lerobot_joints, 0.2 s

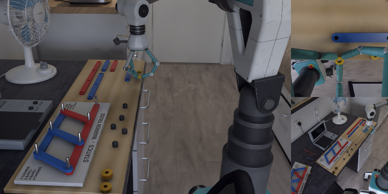R joints 111 99 -119 129 -102 79 -14, 309 -378 2, 0 0 -100, -70 -71 0, 14, tips 0 -11 166, 10 5 167, -15 9 167. Torso joints 255. Base. Camera 495 778 513, -16 -88 -44, -98 19 0
{"j1.pos": 110.5, "j2.pos": 98.9, "j3.pos": -119.2, "j4.pos": 129.0, "j5.pos": -101.9, "j6.pos": 78.9, "j7.pos": -13.8, "grip.pos": 8, "thumb_x.pos": 0.0, "thumb_y.pos": -11.3, "thumb_z.pos": 165.9, "index_x.pos": 9.9, "index_y.pos": 5.2, "index_z.pos": 166.7, "middle_x.pos": -15.3, "middle_y.pos": 8.9, "middle_z.pos": 167.1, "t1.pos": 255.3, "forward.pos": 0.0, "left.pos": 0.0, "turn_left.pos": 0.0}

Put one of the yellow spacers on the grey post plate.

{"j1.pos": 112.4, "j2.pos": 96.9, "j3.pos": -114.8, "j4.pos": 130.2, "j5.pos": -97.7, "j6.pos": 83.9, "j7.pos": -11.5, "grip.pos": 0, "thumb_x.pos": 0.0, "thumb_y.pos": -8.4, "thumb_z.pos": 164.8, "index_x.pos": 4.8, "index_y.pos": 4.2, "index_z.pos": 164.7, "middle_x.pos": -9.6, "middle_y.pos": 5.9, "middle_z.pos": 164.3, "t1.pos": 255.3, "forward.pos": 0.0, "left.pos": 0.1, "turn_left.pos": 0.0}
